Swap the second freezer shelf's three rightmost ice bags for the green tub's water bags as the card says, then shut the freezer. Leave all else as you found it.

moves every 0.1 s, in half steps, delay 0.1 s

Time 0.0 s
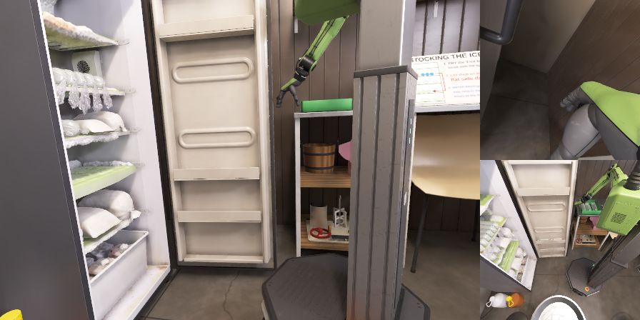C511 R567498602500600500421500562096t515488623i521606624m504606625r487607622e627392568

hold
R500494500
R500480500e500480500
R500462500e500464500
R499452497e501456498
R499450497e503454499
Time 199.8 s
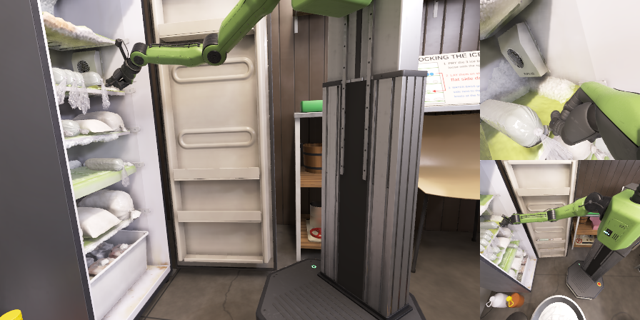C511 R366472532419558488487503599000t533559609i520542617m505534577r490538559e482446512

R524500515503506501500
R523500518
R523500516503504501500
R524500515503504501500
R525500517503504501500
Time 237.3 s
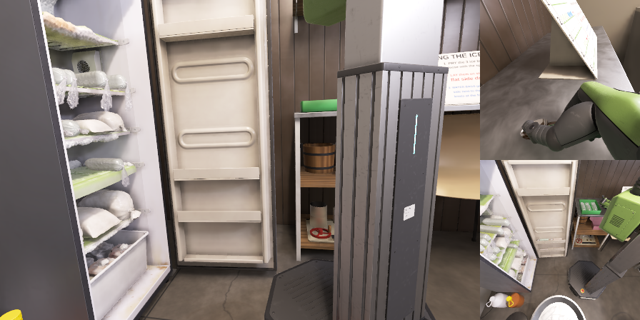C511 R668502608507575565597511476000t562525614i519541618m504533576r488539561e658457512

Ri498512505m501503508r502500507
Ri498512505m501503508r501500507
Ri498512504m501504508r500500506
Ri498510503m500503507r500499504
Rt498500502i500507502m500500504r500499504
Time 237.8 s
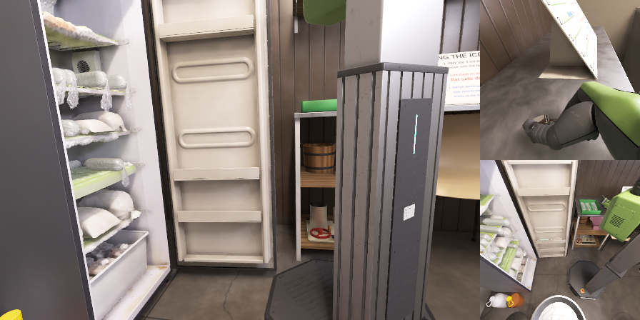C511 R668502608507575565597511476005t561526614i517555624m506537587r490537568e658457512

Rt495501504i502503501m500497502r500499504
Rt494501504i503500500m500496501r500498503
Rt495501503i503500500m500497501r500498503
Rm500498502r500498503
Rm500499503r500499503
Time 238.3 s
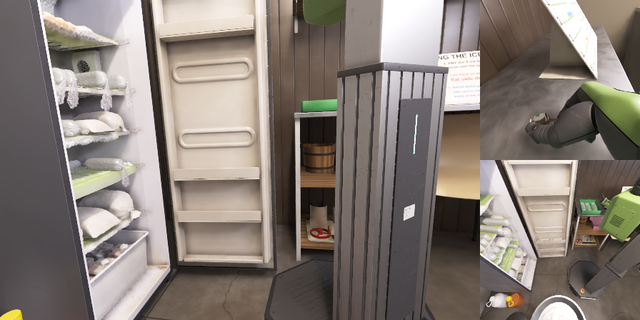C511 R668502608507575565597511476005t555527618i519559625m506534591r490535574e658457512

Ri501500500r500499504
Rm500500501r501499504
hold
Rm500504507r500500504
Rm500507509r499504508
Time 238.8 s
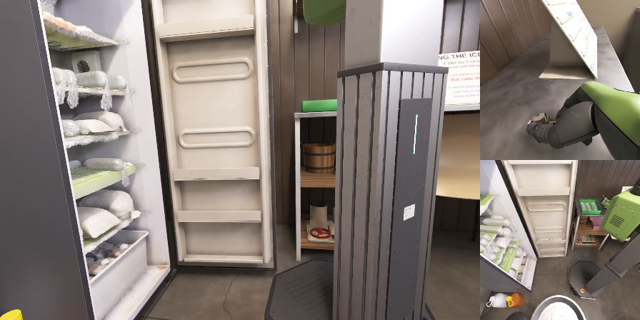C511 R668502608507575565597511476005t555527619i521559626m506534595r491533580e658457512

Rm500507509r499504508
Rm500505507r499505508
Rr500503506
Rm499502504r500502505
Rm499502504r500501504
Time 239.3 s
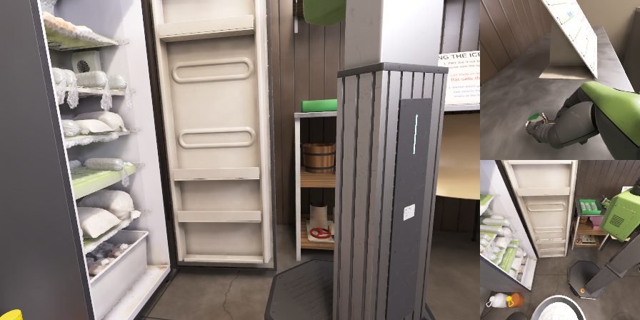C511 R668502608507575565597511476009t555527619i521560626m505542607r490539591e658457512

Rm500502504r500501504
Rm500501504r500500504
Rm500501504r500500504
Rm500501503r500500504
Rm500502504r500501504
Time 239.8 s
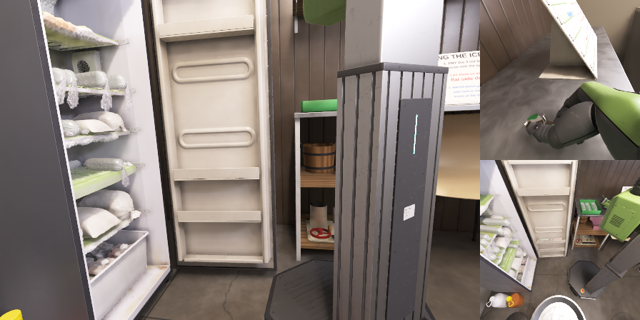C511 R668502608507575565597511476010t555527619i521560626m505544613r490539597e658457512

Rm500502504r500501504
Rr500501504
Rm499502504r500501504
Ri500504500m499503504r500499502
Ri500506500m500511505r497509507
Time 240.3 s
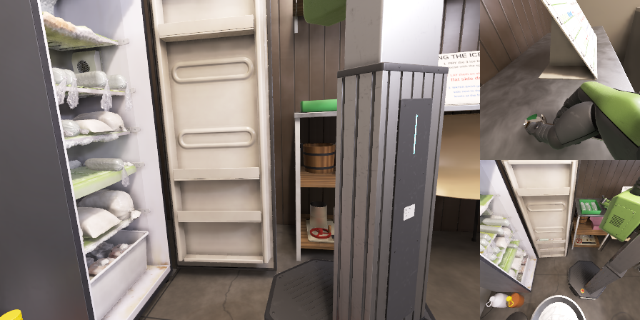C511 R668502608507575565597511476011t555527619i521560626m505547619r490541604e658457512

Ri500506500m500509503r497509507
Ri500506499m500509502r498509507
Ri500506500m500509502r499510506
Rm500509502r500511505
Rm500509502r500511505
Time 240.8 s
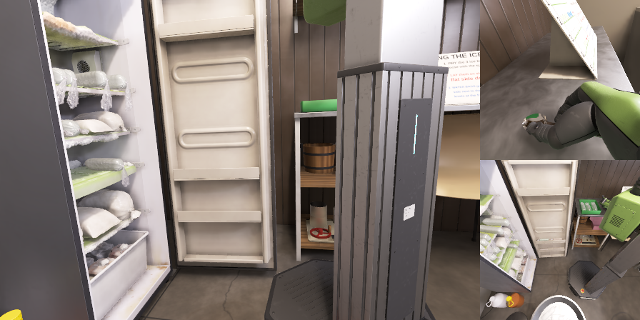C511 R668502608507575565597511476023t555527619i521569625m504561624r487553613e658457512

Rm500508501r501512504
Ri500501500r501509504
Rr500508503
Rr500505503
Rr500504502
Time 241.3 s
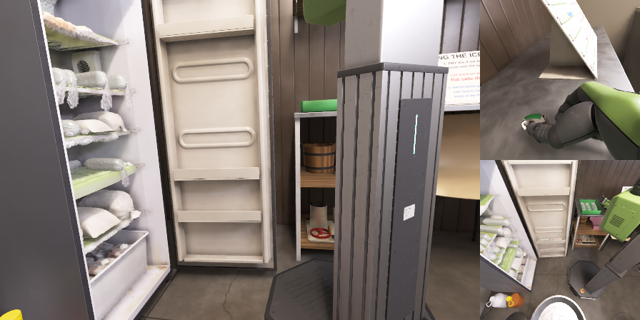C511 R668502608507575565597511476029t555527619i521571625m504571625r487570620e658457512

Rt500500501
hold
R498486496501500497500
R495468489502502495500
R494454485501504493500
R495450483501504493500
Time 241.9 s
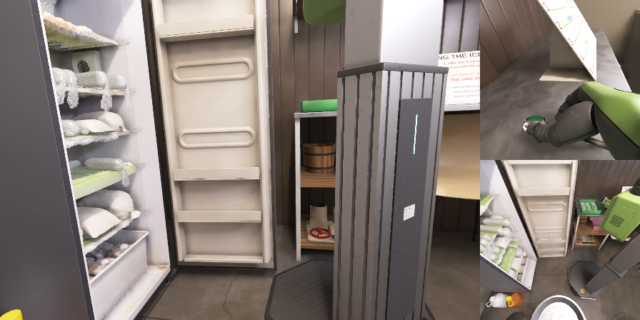C511 R668498607510575566597509476029t554527620i521571625m504571625r488572621e660456511

R496450484503504492500
R496454484501502493500
R498468490500502494500
R500486494
R499496498
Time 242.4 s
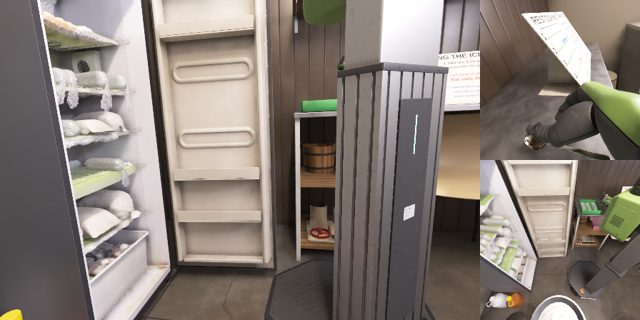C511 R667488603516573566596503473029t554527620i521571625m504571625r488572621e664452511

hold
Rt494499501
R496506480485492491500t464489505i500508500m500509500r500508500
R492514449464482481500t465479505i500516500m500517501r500517500
R488520425447474472500t473480502i500516500m500516500r500514500
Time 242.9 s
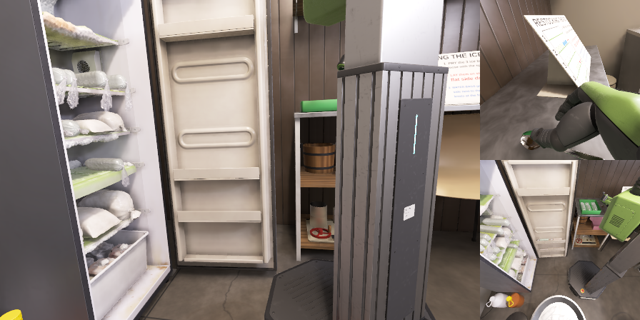C511 R666490596518581555598491482054t523513625i521582626m504582626r488583622e665452509

R488522414438470472500t489488500r500510500
R485526413436468473500t494495500
R483530414436466477500t496499500
R481532415435464480500
R479534413435464484500
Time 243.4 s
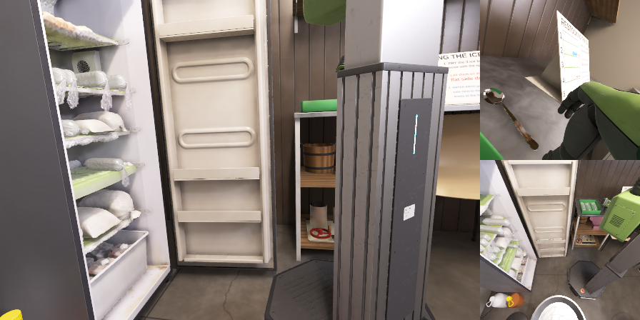C511 R663496575527595516593470519068t515505625i521588626m504588625r488589622e669453501

R477538414434462487500
R477542419433460491500
R476546423435458495500
R476550428438456498500
R475554430440452501500
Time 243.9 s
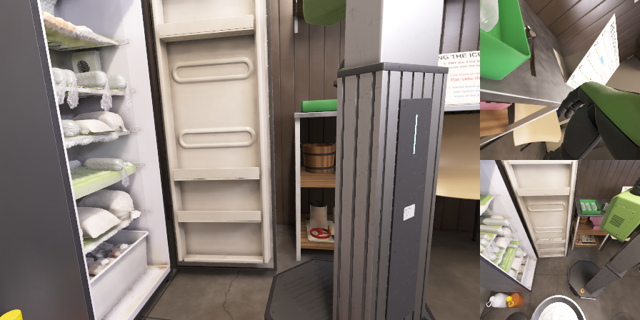C511 R659507552538589474575487565068t515505625i521589626m504588625r488589622e670457492

R477558434441450503500
R474560439442450507500
R474562444445448508500
R475564445447446509500
R477566445450444510500
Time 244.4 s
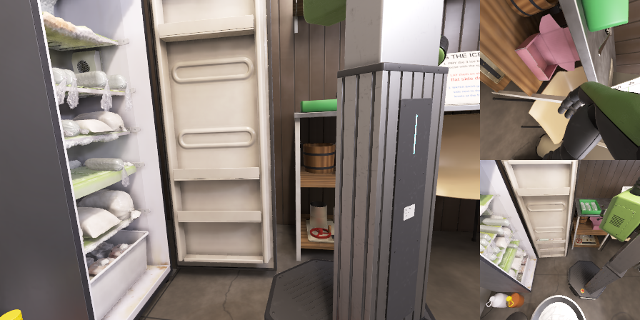C511 R654522535552572454538530588068t515505625i521589626m504588625r488589622e666464481

R476566443451442512500
R474566444453440511500
R475568445455440512500
R473570446458438513500
R474570444458436513500
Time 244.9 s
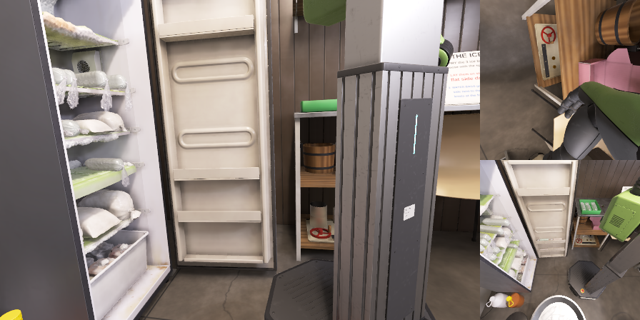C511 R649539521570559460488566574068t515505625i521589626m504588625r488589622e659470468

R473570442460436513500
R473570442462436514500
R476570443464434513500
R477572440467432514500
R475572441469432513500
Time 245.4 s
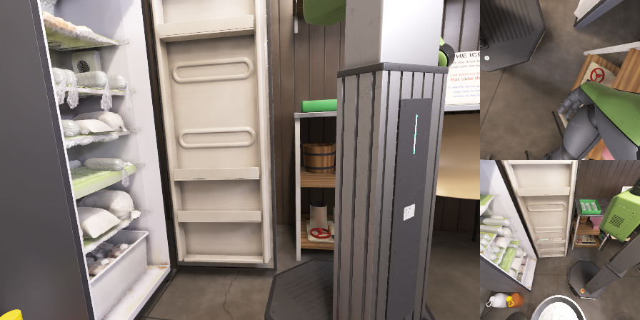C511 R643559506581558489446581523068t515505625i521589626m504588625r488589622e650474456

R475570441469430513500
R476568443471430512500
R477570440473430513500
R479570439475428513500
R480566441477428512500
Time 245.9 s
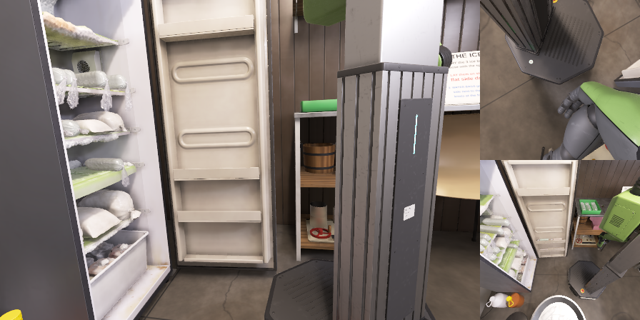C511 R637577492571567522441573465068t515505625i521589626m504588625r488589622e640477447

R478564442478428514500
R478564442479426513500
R479564444479426513500
R480560448483430511500
R480552452486436513500
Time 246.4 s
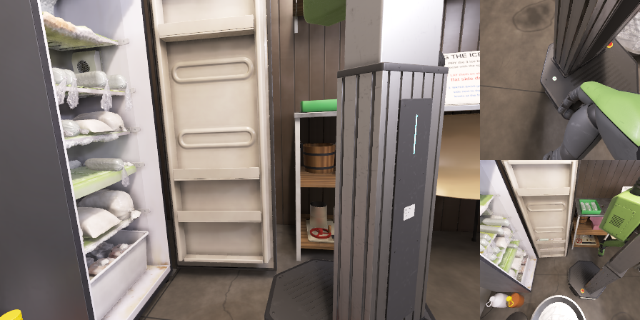C511 R632593480543578544467560427068t515505625i521589626m504588625r488589622e632479445

R487534464490456508500
R494516485495480504500
R497504497
hold
hold
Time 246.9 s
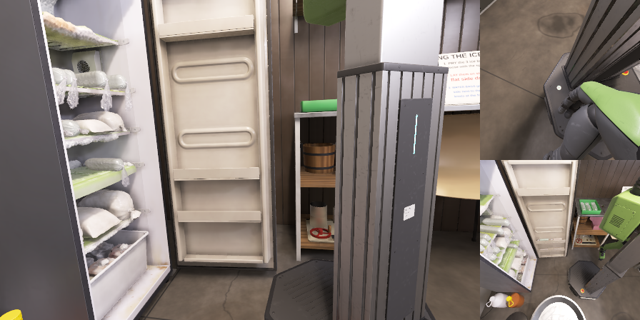C511 R630597476531582548481555419068t515505625i521589626m504588625r488589622e629480445

hold
R500498500
R500490500e500492500
R500478500e500480500
R500466500e499466503
R500456500e500458500
R500446500e506450493
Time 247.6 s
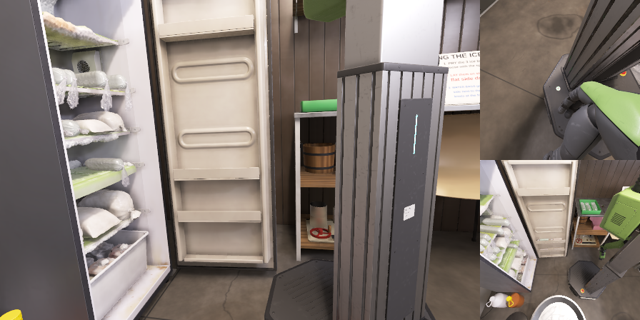C511 R630592476531582548481555419068t515505625i521589626m504588625r488589622e630474445

R500446500e506452493
R501450502e505454496
R503458501e501458502
R502458499e501458502
R500458500e500456500
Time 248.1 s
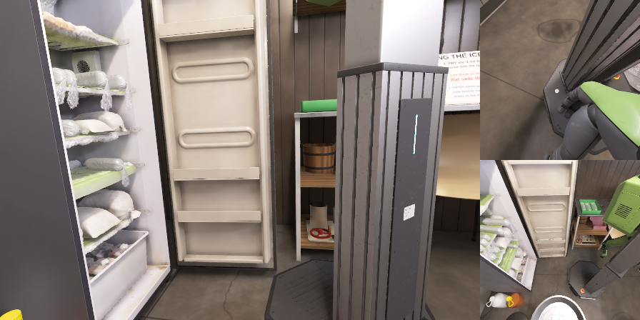C511 R630578476531582548481555419068t515505625i521589626m504588625r488589622e630462444

R500456500e500456500
R500458500e499456503
R500456500e500456500
R500456500e502456499
R500456500e500458500
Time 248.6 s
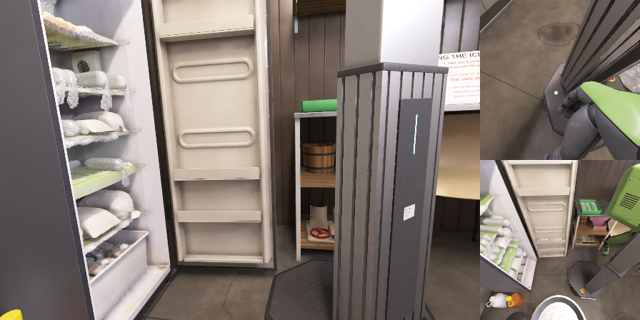C511 R630568476531582548481555419068t515505625i521589626m504588625r488589622e630450444

R500458500e499458503
R500460500e497458503
R500466500e493460509
R500478500e494472511
Re496490506
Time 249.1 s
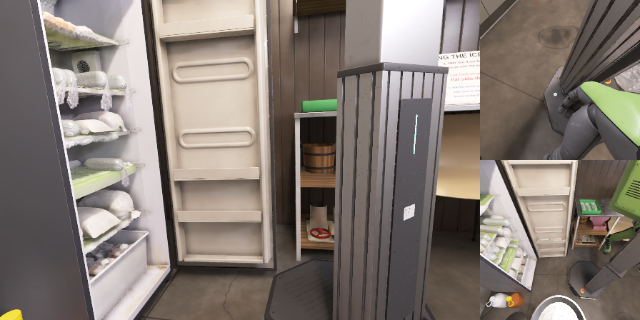C511 R630558476531582548481555419068t515505625i521589626m504588625r488589622e629440445

hold
hold
hold
hold
B500500501
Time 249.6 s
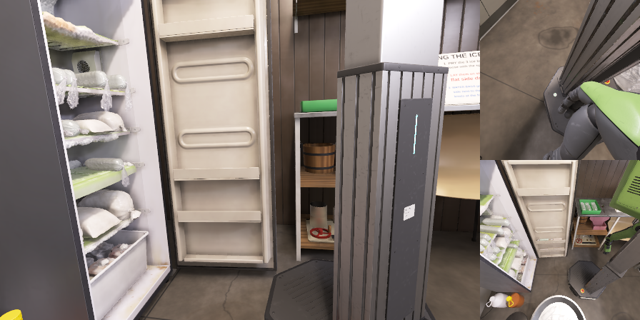C511 R630557476531582548481555419068t515505625i521589626m504588625r488589622e629440445

B503500507
B506500517
B510500530
B514501541
B518501552
